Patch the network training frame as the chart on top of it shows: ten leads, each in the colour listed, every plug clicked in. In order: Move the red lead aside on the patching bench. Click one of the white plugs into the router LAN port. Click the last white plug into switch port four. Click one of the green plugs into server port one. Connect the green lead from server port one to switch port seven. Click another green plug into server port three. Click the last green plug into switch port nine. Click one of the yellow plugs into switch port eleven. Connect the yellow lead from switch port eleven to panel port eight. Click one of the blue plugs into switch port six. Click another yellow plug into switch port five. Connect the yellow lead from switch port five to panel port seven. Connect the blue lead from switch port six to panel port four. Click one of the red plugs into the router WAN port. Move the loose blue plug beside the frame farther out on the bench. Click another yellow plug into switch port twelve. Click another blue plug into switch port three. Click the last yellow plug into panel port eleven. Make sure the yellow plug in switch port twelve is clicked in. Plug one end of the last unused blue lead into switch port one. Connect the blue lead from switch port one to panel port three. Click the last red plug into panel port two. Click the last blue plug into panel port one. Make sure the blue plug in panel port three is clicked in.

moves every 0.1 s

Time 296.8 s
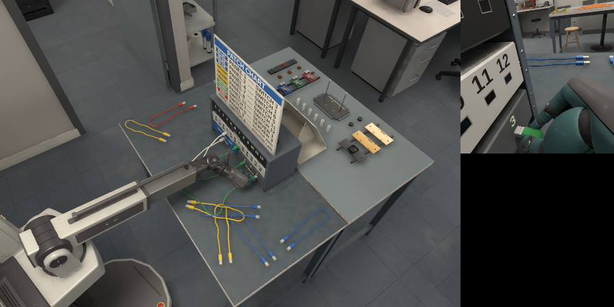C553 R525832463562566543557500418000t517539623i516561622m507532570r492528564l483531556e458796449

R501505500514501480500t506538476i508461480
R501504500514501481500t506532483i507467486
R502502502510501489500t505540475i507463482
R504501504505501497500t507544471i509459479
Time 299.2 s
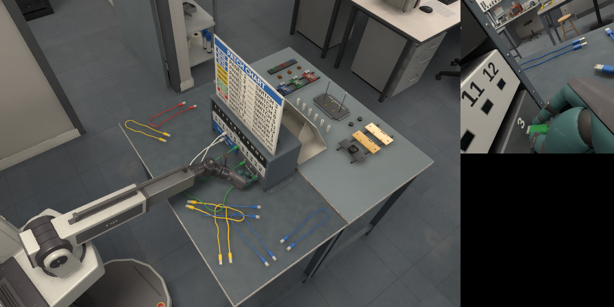C553 R527832466575543550550513414000t511547620i515568623m507533570r492528564l483531556e455805450

R508502502
R509501501
R507500503
R505500505
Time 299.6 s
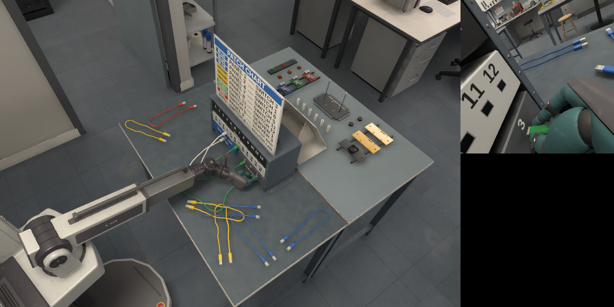C553 R527832466575544550550513414000t510546620i515568623m507533570r492528564l483531556e456804449

R504501507
R504502508
R505502506
R507502504
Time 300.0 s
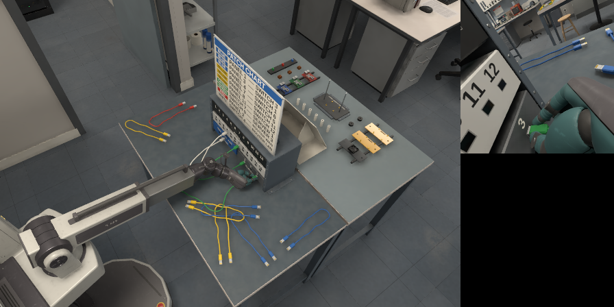C553 R527832466575543550550513414000t511547620i515568623m507533570r492528564l483531556e455804450

R507502503
hold
hold
R505503500495496496500
R504504496491493493500
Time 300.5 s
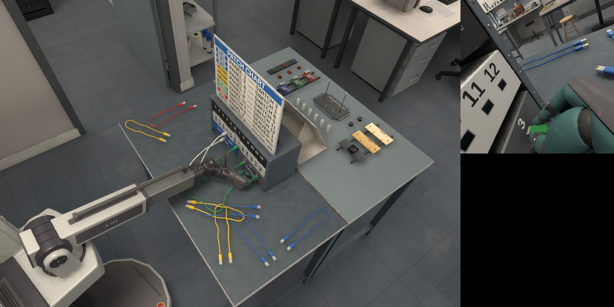C553 R527832466575543550552509415000t511546620i515568623m507533570r492528564l483531556e455805449

R502503495493495495500
R500502495
hold
hold
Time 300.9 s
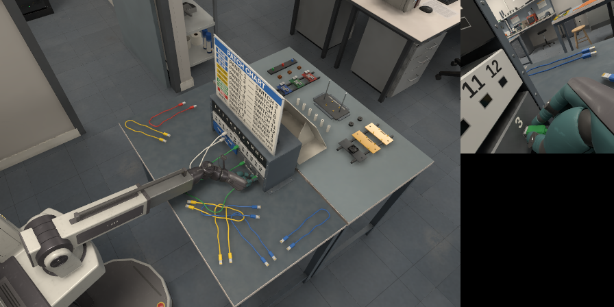C553 R527833465574543551556501417000t514545621i516567623m507533570r492528564l483531556e454807447

hold
Rt507535476i508455479m500500501r499501500l500500502
R500500496t504517490i504471491m500500506r499500503l501499505
Rt502492499i501493499m500502512r499501507l500500508
R499499496t500484501i497502500m500503514r500500508l499501509
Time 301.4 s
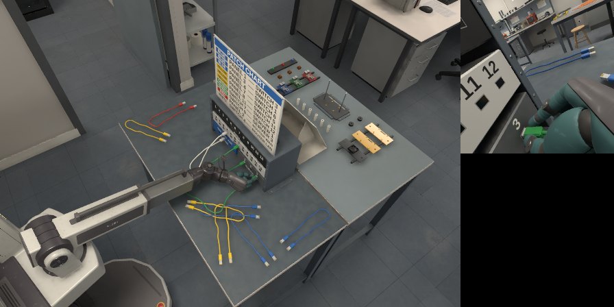C553 R527833464574543551556502417000t515538621i519564623m507534579r492529570l483530561e454808446

R498497497t499485500i494504500r500501504l499502508
R495495497t500488500i497505500m499502506r500501503l500502506
R488490493499498500500t500496500i499502500r500501503l500502506
R479484488497494501500t500501500r500501503l500502506
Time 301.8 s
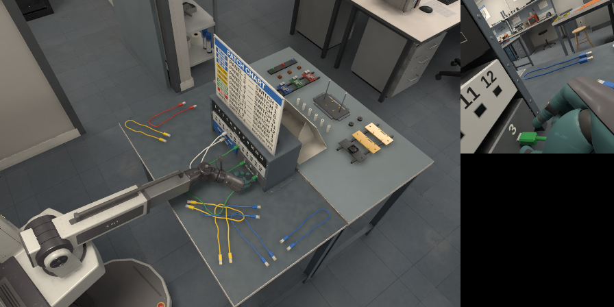C553 R523829462573544552558501419012t515526622i515568623m506536587r492530576l482532569e451805444

R468487488493482504500r500501503l500501504
R462494491488471507500l500500501
R463497493487470507500
R466499496488473506500
